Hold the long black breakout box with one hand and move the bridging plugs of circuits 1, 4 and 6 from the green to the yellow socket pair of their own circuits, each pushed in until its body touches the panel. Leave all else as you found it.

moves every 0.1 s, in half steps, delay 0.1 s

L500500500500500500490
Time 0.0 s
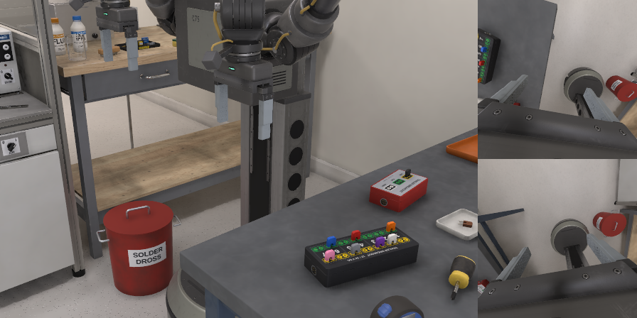C523 R429575549500600500437500578110e419498614 L499588477500600500437500578110e554505503

L506502496
L514506486500502500500
L529512467500506500500
L547522447500510500500e516510498
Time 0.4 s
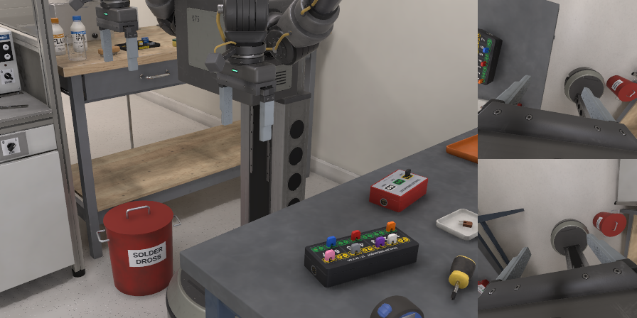C523 R429575549500600500437500578110e419498614 L502590474500600500439500579100e556507502

L565530429500512500500e516510498
L574534417500514500500e516516494
L580536412498514500500
L582538410498514500500
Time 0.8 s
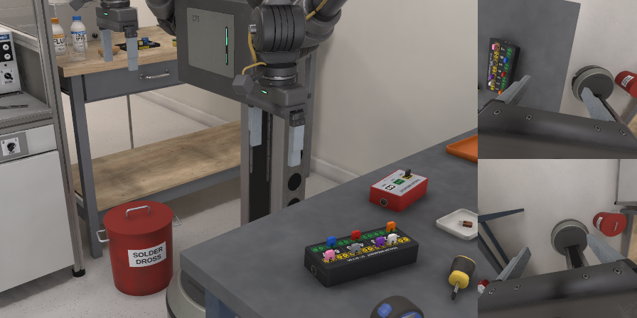C523 R429575549500600500437500578110e419498614 L517597457499600501446499584100e559511501

L582538408498514498500
L582536408498516498500
L576534417498514500500
L569532425498512500500
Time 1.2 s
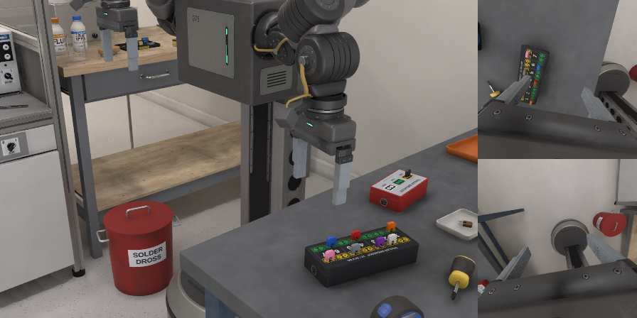C523 R429575548500600500437500578110e419498614 L534604439499600501456499590100e558517496

L553524441498510498500
L535514461498508498500
L518506480
hold
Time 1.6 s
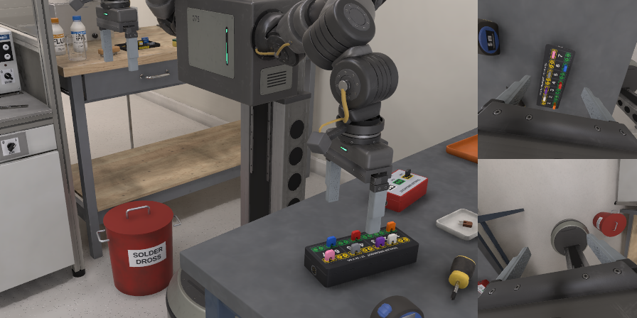C523 R429575548500600500437500578110e419498614 L542608430500600500461500592100e554522492

hold
hold
L500502500500500500496
L504508502
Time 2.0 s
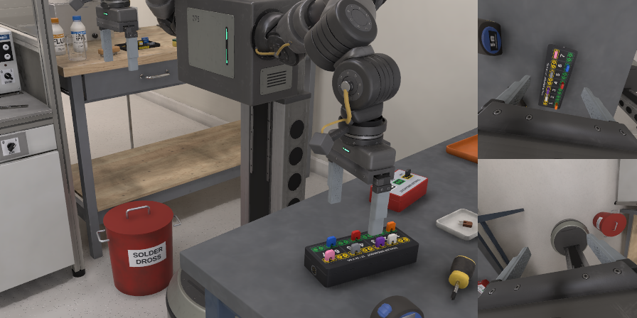C523 R429575549500600500437500578110e419498614 L542608429500600500461500592100e554522492

L508518504
L516536508
L522552510
L518560506
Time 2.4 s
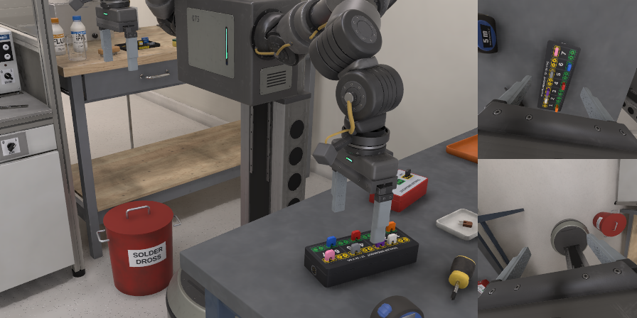C523 R429575549500600500437500578110e419498614 L545615431500600500461500592096e558526491

L510562504
L504556502
L500546500500500500488
L500532502
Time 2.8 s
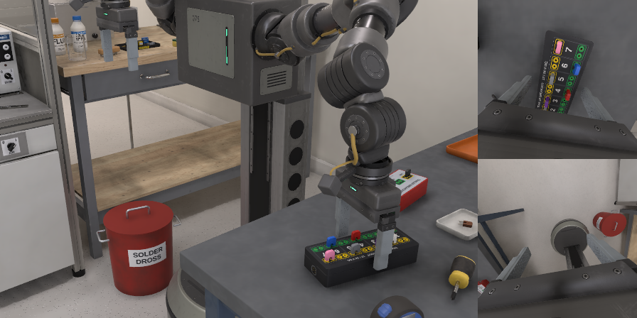C523 R429575548500600500437500578110e419498614 L547627431500600500461500592096e560532489

L500518500
hold
L500502500
hold
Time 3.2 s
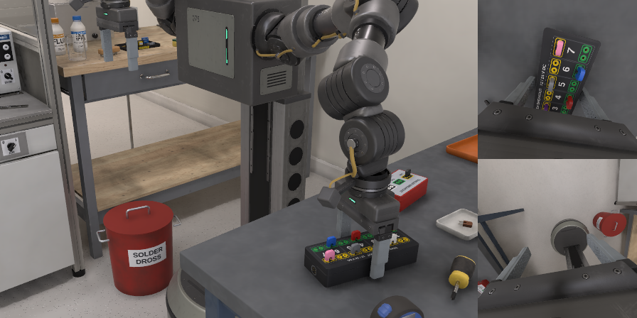C523 R429575549500600500437500578110e419498614 L547630431500600500461500592084e560534489

L500500502500500500460
L500500502500500500460
L500500502500500500460
L500500502500500500490
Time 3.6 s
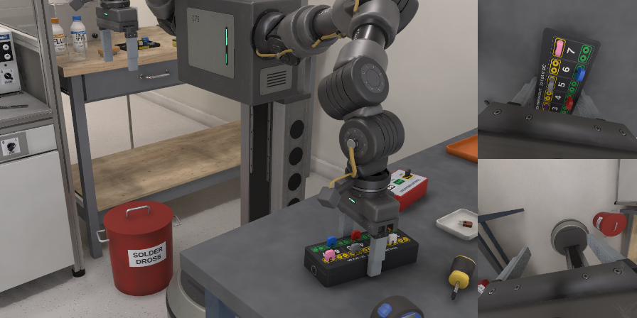C523 R429575549500600500437500578110e419498614 L547630431500600500461500592070e560534489

L500500502500500500490
L500500502500500500490
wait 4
R502502500496500500460 L498492502
R504504496492502500460e486496512 L494482504
R506508494486504500460e478494518 L484460508
R508512492478506498460e466498521 L474440514
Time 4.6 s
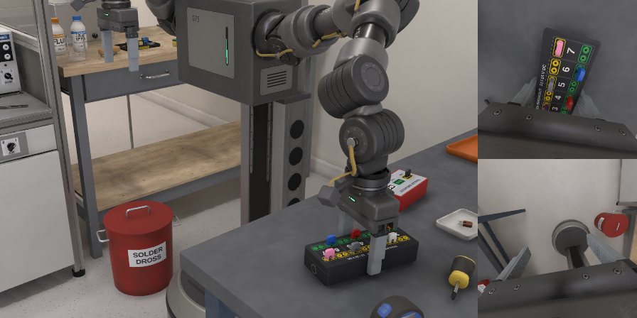C523 R430576548500600496438503578098e417497616 L546628432500600500461500592070e560532490

R512516488472508499472 L458424525500500502500
R514518486468510499500 L441420537502498504500
R514518484466510499500 L419434550506498506500
R514518482466508499500 L403456560508498508500
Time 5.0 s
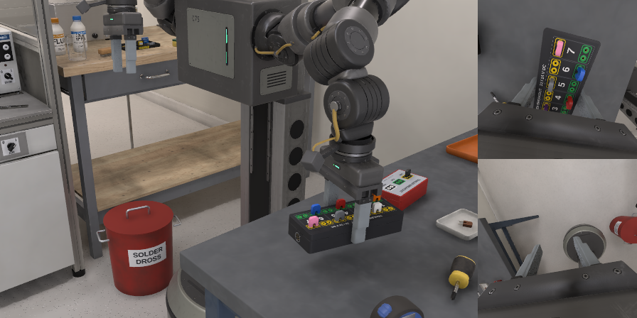C523 R432579545499597476443519580062e408499620 L536613437498600501460498592070e560522494

R514518482466508499500 L391474564510498510500
R514518482468508499500 L387482568512498512500
R514516482468508499500 L385484570512498514500
R514516482468510499500 L385484570510498514500
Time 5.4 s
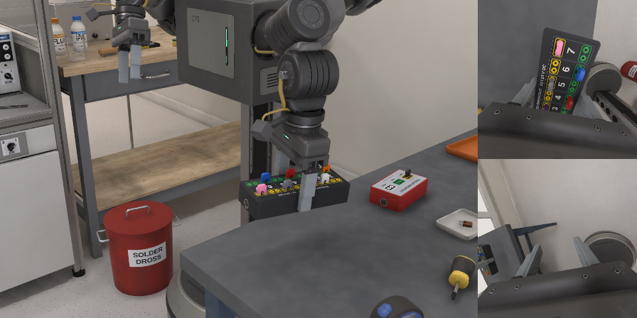C523 R435583540498589454448538576062e402502621 L513608451491599508459489591070e556520494

R514514480466510499500e484524486 L385486568510498512500
R512514478466508499500e486528480 L385486568512498512500
R508516476466508499500e494526478 L383486568512498514500
R506516474468508501500e504524474 L385486570510498514500
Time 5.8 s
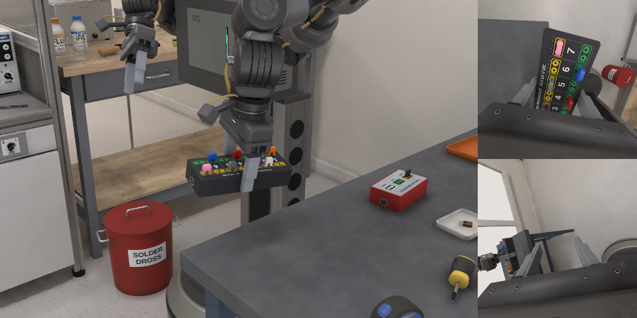C523 R438586536495575434453556568062e400507617 L490605465483597515459479589070e550519492

R507512472468510501500 L385486570510498514500
R507512470468510499500 L385484570512498514500
R503512468466508499500 L385484568512498514500
R499512464466508501500 L383484570512498514500
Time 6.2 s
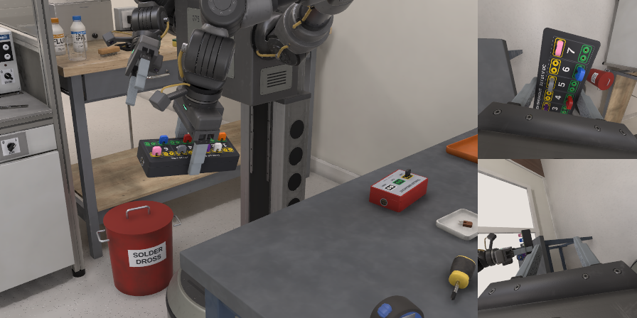C523 R439589530491558419458571556062e402513610 L466603479474594522459469586070e539519491

R499512462466510501500 L383484570510498514500
R501512464468510499500 L385484568510498514500
R501508468470508499500 L397486562510498512500
R499506472474506500500 L411488552510498510500
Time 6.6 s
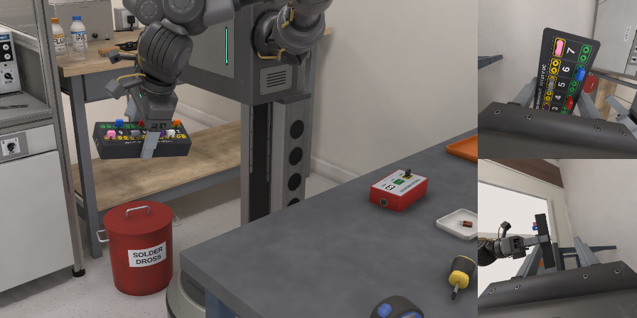C523 R439592522485538409461583541062e405522602 L443600493466590528461460583070e526519490

R500506480482504500500 L437490537506498508500
R502504488488504500500e498530486 L460494525504500506500
R502500496494502500500e494522492 L482494512502500504500
hold
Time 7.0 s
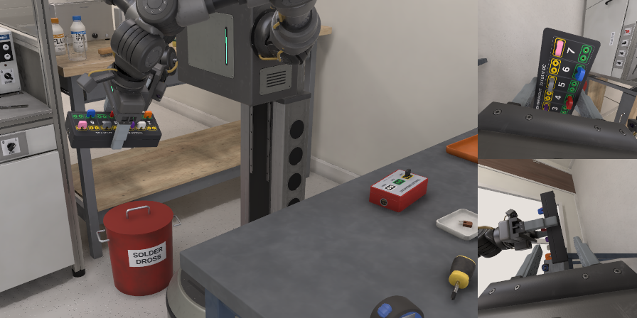C523 R439593518482527405462587532062e406528599 L431599500462587531463455581070e520520490

hold
hold
R498502492e494508500 L500498500
R496506482e486518500
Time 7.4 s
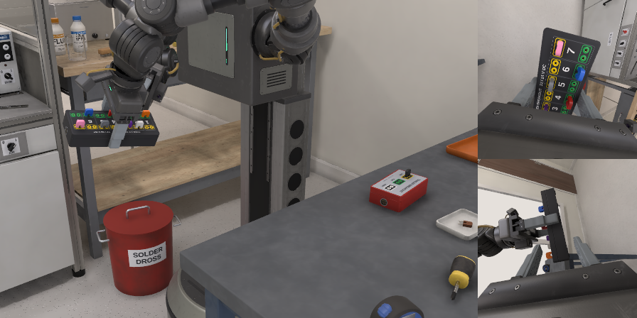C523 R439593518482527405462587531062e405528599 L431598500462587531463455581070e520520490

R493510466e480528500
R491512454e490522496
R491514450
R493512456500500500488
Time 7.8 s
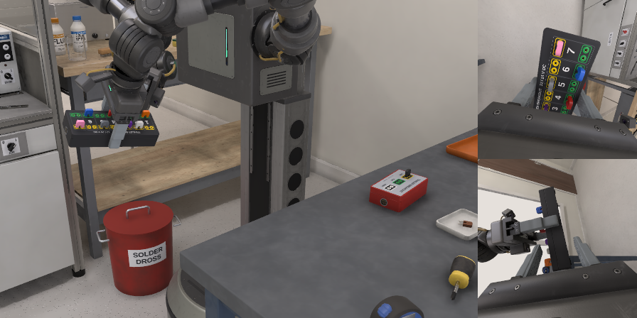C523 R438595511482527405463587532062e403532598 L430598500462587531463455581070e520521490

R495508468
R496504480
R498502492
hold
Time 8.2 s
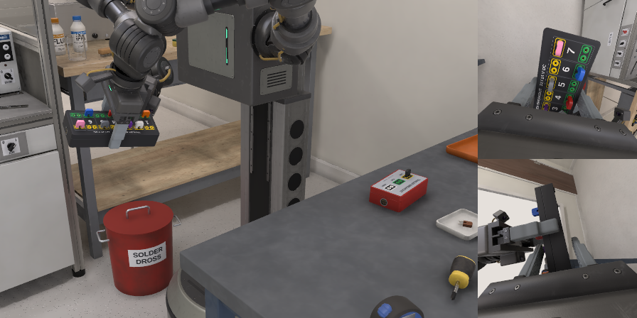C523 R436597503482527405463587532050e405534596 L431598500462587531463455581070e520520490

hold
R502498502500500500460
R500500500500500500460
R500500500500500500464
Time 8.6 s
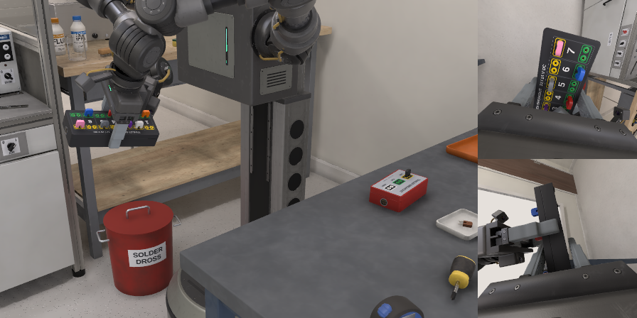C523 R437597503482527405463587532035e405533596 L431598500462587531463454581070e520520490

hold
hold
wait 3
L500498500500500500512
hold
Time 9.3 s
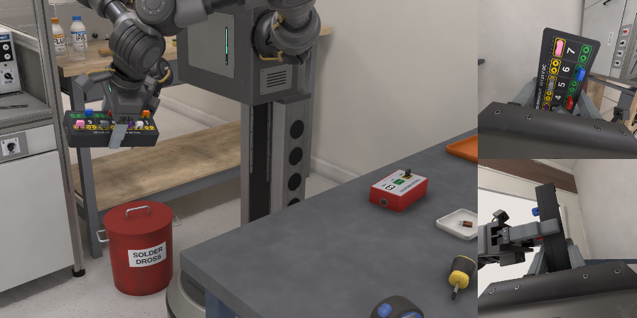C523 R437597503482527405462587532035e405533596 L430599500462587532463454581070e519521490

hold
hold
L502496500
L506486496
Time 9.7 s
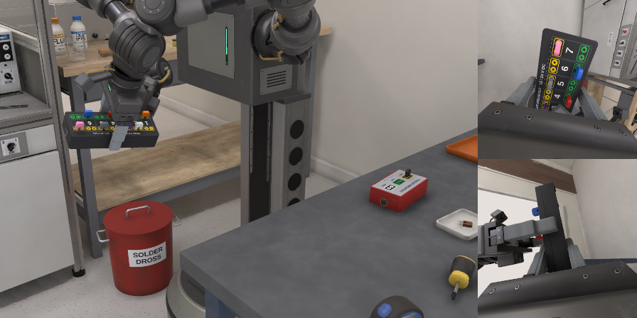C523 R437597503482527406463587532035e405534596 L431598500462587532463454581082e520520490

L514470490
L522452484
L530440483500500500460
L540440487502500498460
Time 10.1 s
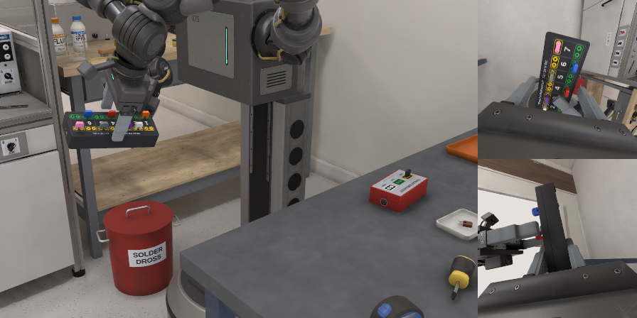C523 R437597503482527405463587532035e405534596 L435589497462587532463454581079e525516492

L546454505502500498460
L553476529500500498460
L555496547500500500464
L553506551500500500500
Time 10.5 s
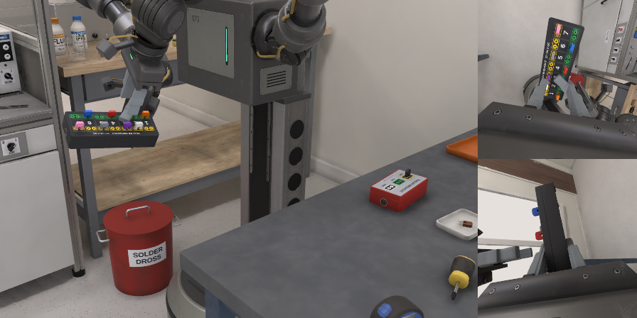C523 R436597503482527405463587532035e405534596 L445583501462587532462454580025e536514493

L539516547
R500498502 L517530538
L499538528
L488536518
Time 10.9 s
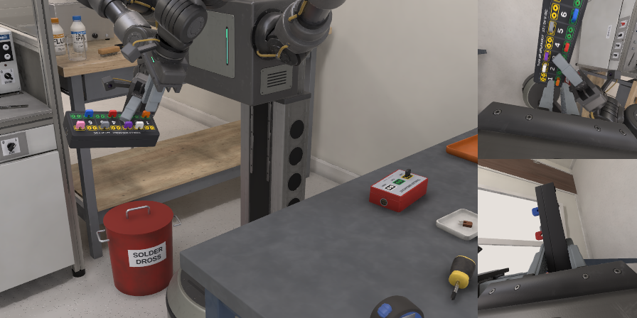C523 R437597503482527405463587532035e405534596 L450589509462587532462454580014e540516492

L488528512
L492516508
L498508504
hold
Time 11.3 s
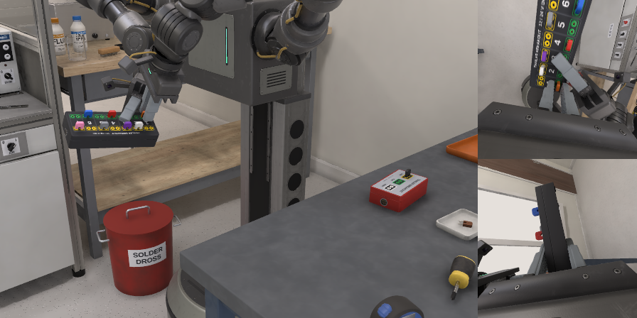C523 R437597503482527405463587532035e405534596 L448593511463587532462454580014e538518491

hold
L500498502500500500486
hold
hold
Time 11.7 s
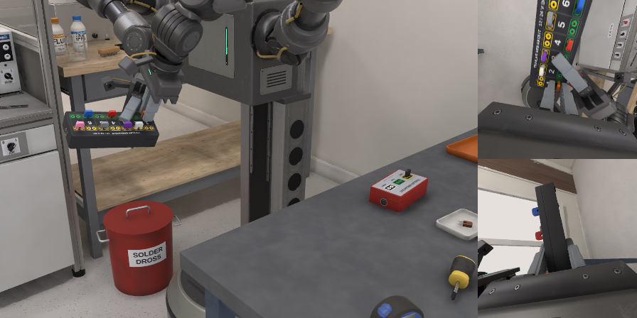C523 R437597503482527405463587532035e405534596 L448593511463587532462454580005e538518491

L500500500
hold
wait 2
L502494498
L506490498500502498500
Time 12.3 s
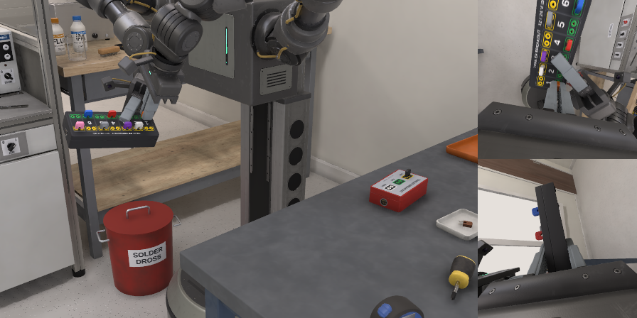C523 R437597503482527405463587532035e405534596 L448593511463587532462454580004e538518491

L506484496
L508482494
L508482494
L506486496498498502500
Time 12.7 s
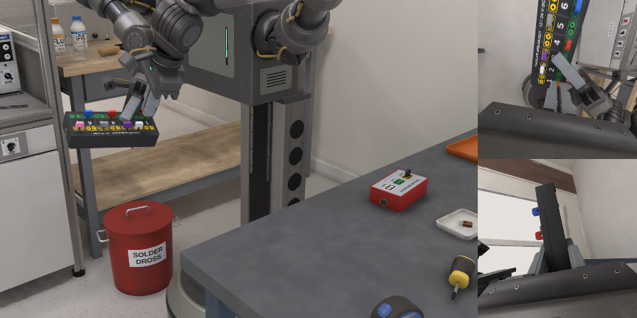C523 R437597503482527405463587532035e405534596 L450590510464587533462454581004e539516492

hold
L502496500
hold
hold
L504506492502500500500
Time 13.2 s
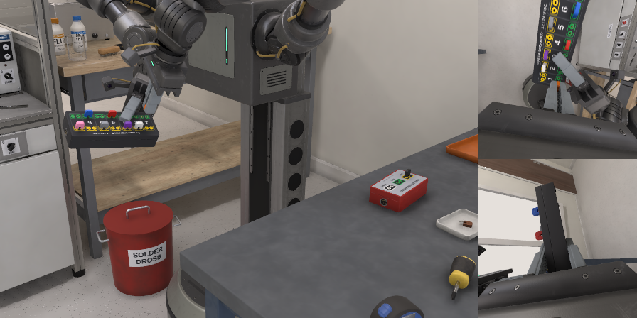C523 R437597503482527405463587532035e405534596 L450589509463587532462455581004e540516492

L508514482
L512520476
L512520474
L508516482
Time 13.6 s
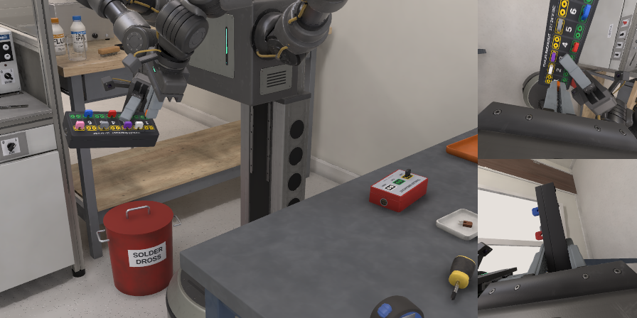C523 R437597503482527405463587532035e405534596 L452592506463587533462454580004e542519491

L504510492
L500508500
L498506502
L496506504
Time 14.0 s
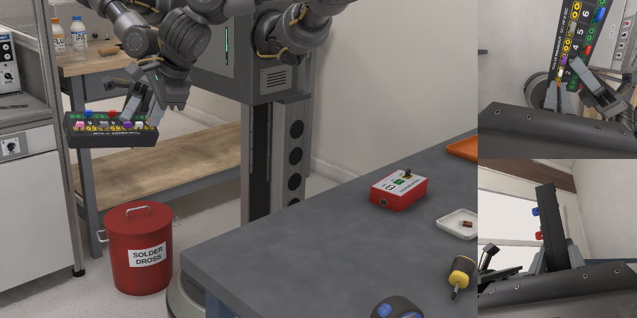C523 R437597503482527405463587532035e405534596 L452594504463587532462454580004e542520491

L496508504
L496510506502500502500
L496512506502500504500
L494514506502500504500
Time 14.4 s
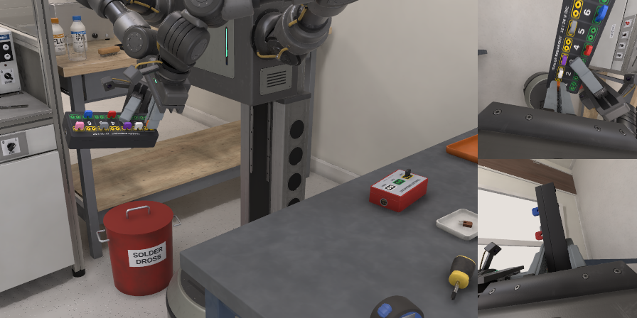C523 R436597503482528406462587533035e405533596 L451596504462586533463453580004e541521490

L494514506
L494514506
L494512508
R504492500496500496500
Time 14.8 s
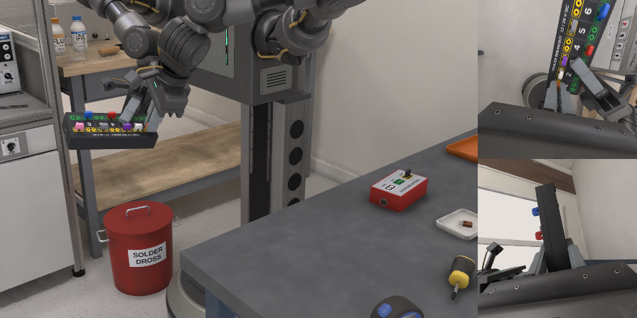C523 R436598503482528406461586533035e405534596 L451598505461586534463452580004e541522489

L498506504
hold
hold
L500500500500500498500
L502494500498500496510
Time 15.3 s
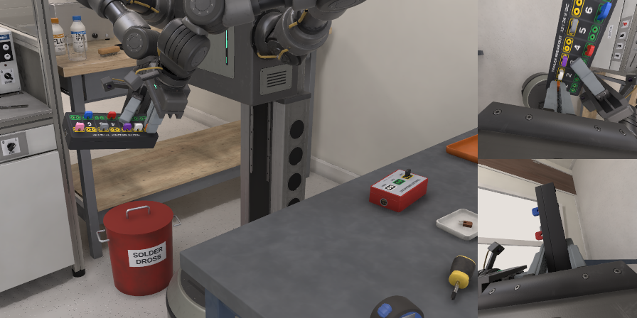C523 R436598504482528406461586533035e405534596 L451598505461586534463452580004e541522489

L502494500498500496500
hold
hold
L500498500
